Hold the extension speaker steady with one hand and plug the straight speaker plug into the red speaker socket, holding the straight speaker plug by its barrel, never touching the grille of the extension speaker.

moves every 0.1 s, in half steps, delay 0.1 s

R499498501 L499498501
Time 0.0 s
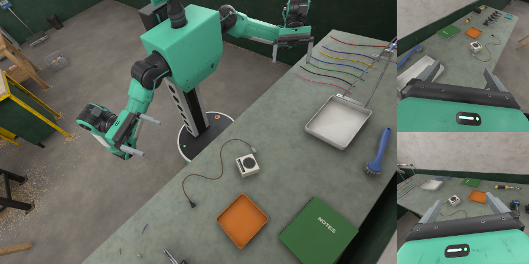C554 R437617329590529467466498406110e362688368 L566630407475553419406507534110e596670513

R500492503 L499494501
R500480503e500482500 L500480503e500484500
R497464503e501466501 L500464503e499466501
R497452503e499454499 L499452504e500454500
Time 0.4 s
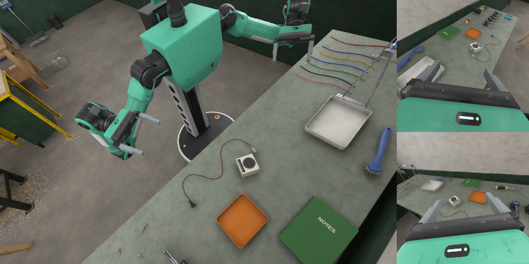C554 R437614329590529467467498406110e361686367 L566627407475553419406507534110e596668512

R499446504e497448492 L497446503e505452494
R500450503e498450493 L499450501e503454494
R499456501e499456499 L501456501e500458497
R499460501e500462503 L500460503e499462501
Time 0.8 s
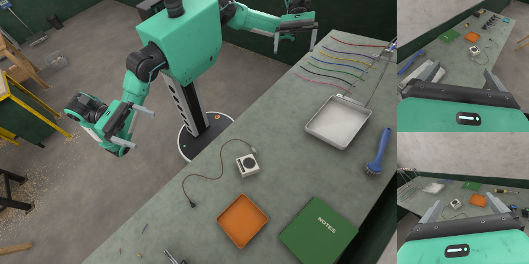C554 R437604329590529467467498406110e361675366 L566617407475553419406507534110e597658512

R500462503e503464505 L499462504e497464503
R500474503e505474510 L499474504e495472506
L499490501e496488504
hold
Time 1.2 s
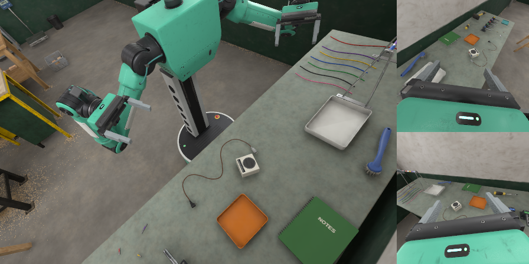C554 R437597329590529467467498406110e362668368 L566610407475553419406507534110e596650512

hold
hold
hold
R519516503500496506500 L484514488503494500500
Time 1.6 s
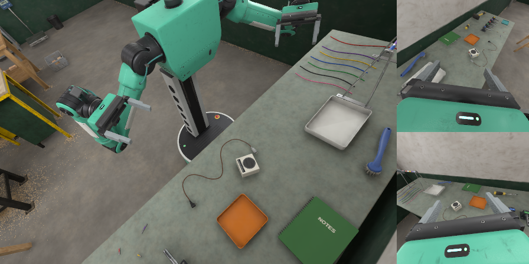C554 R437597329590529467466498406110e362668368 L566610407475553419406507534110e596650513

R538540502501492511500 L469532472507488501500
R555558498499488516500 L457546458510482504500
R564566498501486520500 L449554452513478504500
R568570499501486520500 L446560452513478504500
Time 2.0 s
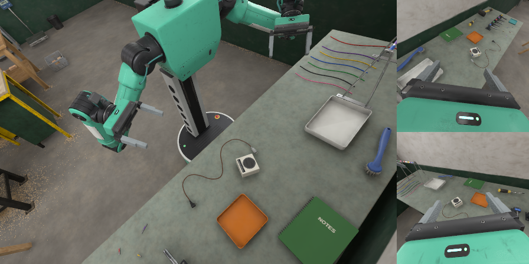C554 R447607329589538474473496404110e361668369 L559618400482557420403504524110e595652507

R567572501501484520500 L445562451513478504491
R567574501501484520500 L446562452513478504500e471532418
R567574501500486521497 L446562452514478502481e464532414
R567574501500486521500 L448564450514478502500
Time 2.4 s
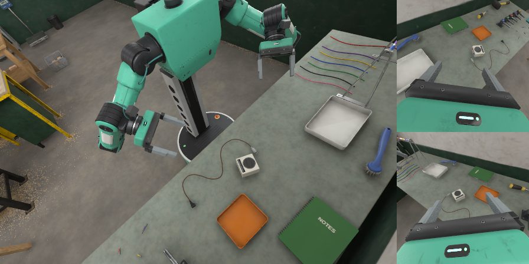C554 R462623328584551484485494401110e360664366 L547632389494565424400500508091e591657490

R565572502501484520500 L449564452513478504487
R565572502501484520500 L451564453513476504500
R564574501501486520497e536484454 L451564453513476504487e465510434
R562574502500486521500e549496458 L454566453513478504500e490482440
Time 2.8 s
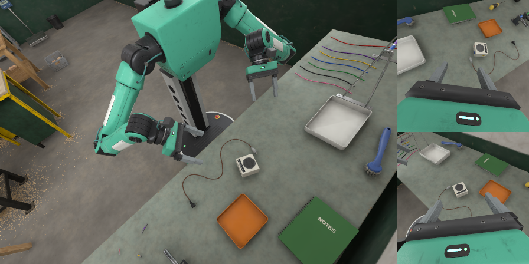C554 R476640327577564494498494400104e361658358 L536647378506573431401498490065e582664473

R562574502500486521500e560506460 L455568454513478504486e504462442
R562574502501484520500e568514467 L458570454513478504500e505452437
R561576504501484520496e572520473 L461570454514480505488e499450435
R557576505501486520500e574522480 L465570455514480505500e492456437
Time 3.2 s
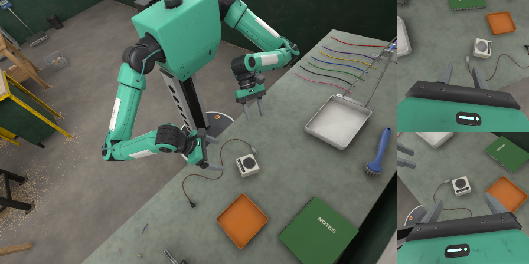C554 R490657327566575503510495401100e373659349 L526662367515579441404498473038e580657459

R553574504501486520500 L469570459513480504500e481470443
R546566506500488518500 L478566467510482504500e472492456
R536558508499490516500 L487560472509484502500e476496467
R526548507501492511500 L493550481509486502500e487488472
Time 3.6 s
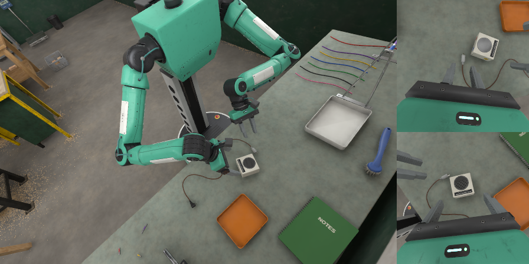C554 R501673327554584510521498402100e388663346 L520678358522585451409499458036e576651447

R517536508500494508500 L501536487506490503500e492492482
R509520505499496504500 L503520494e494500495
hold
L499498504500500500500
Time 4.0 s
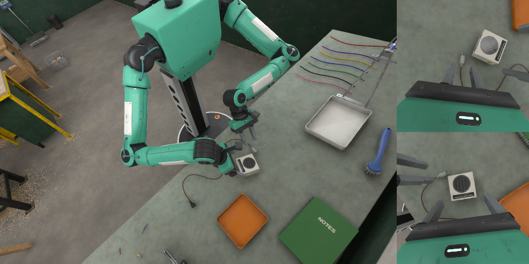C554 R504680328549587512525500403100e394665345 L520685355524587456412500453036e574650443

hold
hold
hold
R502496504 L500496503
R500494506 L502494504
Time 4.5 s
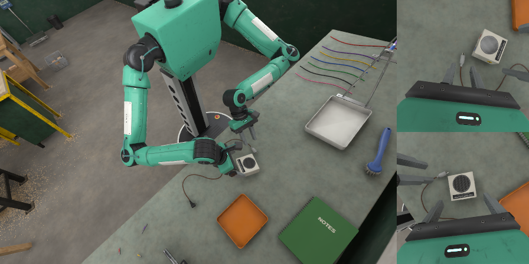C554 R504680328549586512525500403100e394665346 L520685355524587456412500453036e574650443

hold
hold
hold
R510518504 L505516494
R522538506500500500493 L509534487500500500493
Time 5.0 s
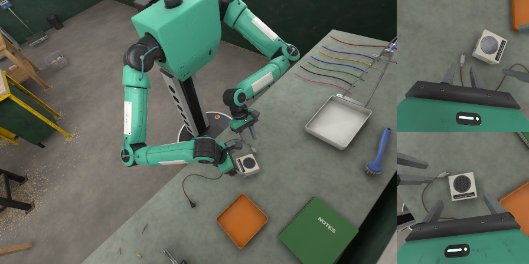C554 R504680328549586512525500403100e394665345 L521685355524587456412500453036e574650444

R526546507 L512542484
R525542509500500500497 L512538484499500501491
R519532506 L509528487
R513522506 L505518491
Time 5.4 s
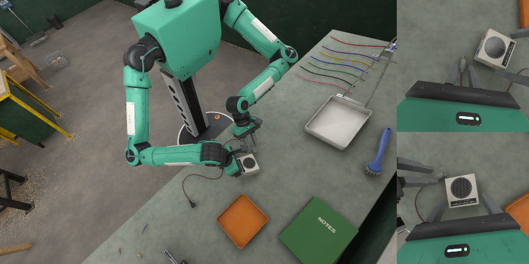C554 R509689329549586512525500403090e397668348 L523693351523587456412500453026e572652444

R506510505 L503510497
hold
R500498503
R500498503500500500460 L499498504500502500474
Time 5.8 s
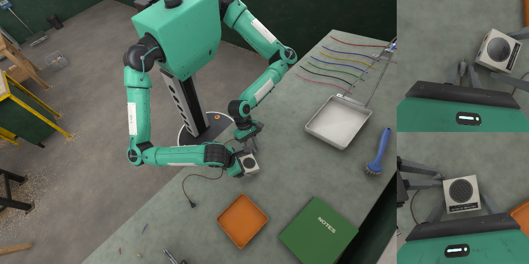C554 R511692329549586512525500403090e398669348 L524696349523587456412500453026e572653444

R500498503501500501460
R499498501499500501460
R500498503499500501490
R500498503500500500490
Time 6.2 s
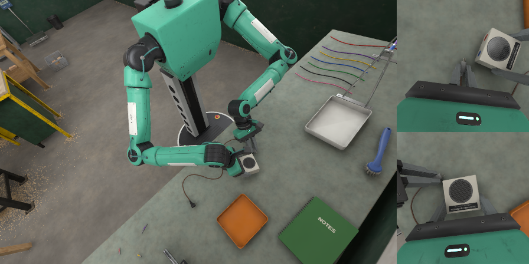C554 R511692329548587512525500403075e398669348 L524696350523587456411500454013e572653445

R500498503500500500490
hold
hold
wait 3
L501482501500504497500
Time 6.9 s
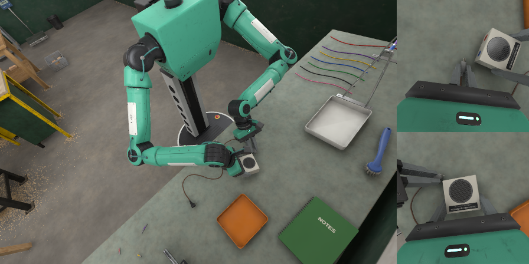C554 R511692329548587512525500403075e398669348 L524696350523587456411500454013e572653445

L504470498503512494500
L507472495505522491500
L508482494505528488500
L508488494505532486500
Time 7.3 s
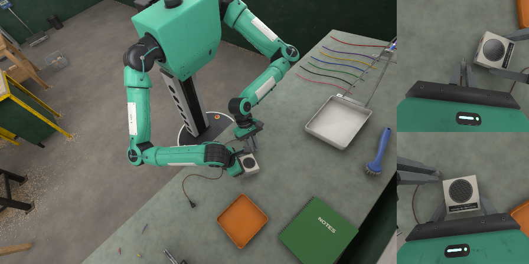C554 R511692329548587512525500403075e398669348 L524692349522587456408504462013e574649443

L510488492503534484500
L511490491503534484500
L511492491501532484500
L511494491499534483500
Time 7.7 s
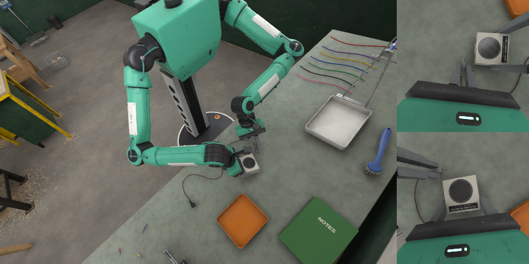C554 R511692329548587512525500403075e398669348 L526690347521586453402516486013e577643442

L509496490499534483500
L509496490499534483500
L511496491498534485500
L511496491496534486500
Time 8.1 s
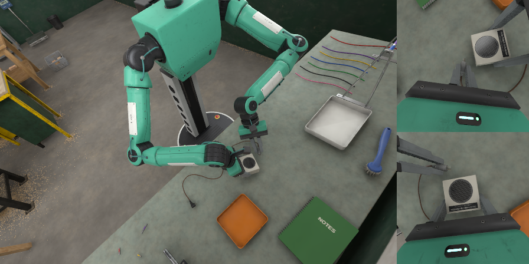C554 R511692329548587512525500403075e398669348 L528689344519583448405529511013e580638442

L511496491495532485500
L508498491495532485500
L509498490493534483500
L509498490492534485500
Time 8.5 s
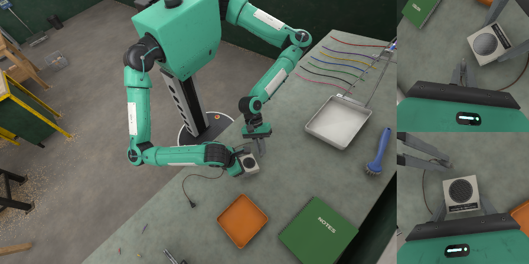C554 R511692329548587512525500403075e398669348 L531689341515579441414540533012e583634444

L509498490491534486500e516480509
L509498490491534486500
L509498490489534488500
L505498491489532488500
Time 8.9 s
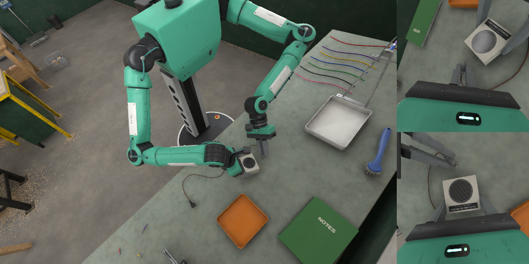C554 R511692329548587512525500403075e398670348 L533689338507574433431552550012e587630446

L505498491487532488500
L507500490487534488500
L505500488488534489500
L504500490487534491500
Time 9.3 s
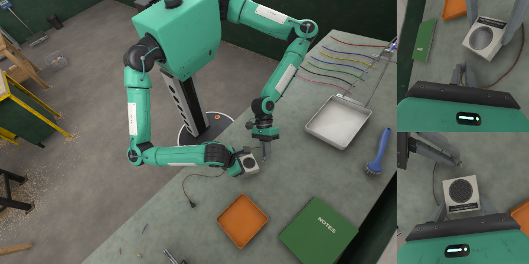C554 R511692329548587512525500403075e398670348 L534689335496568427450562560012e589628449

L502500489485534492500e507478501
L501502490485532492500e504474496
L498502490484530494500
L497502492486528495500
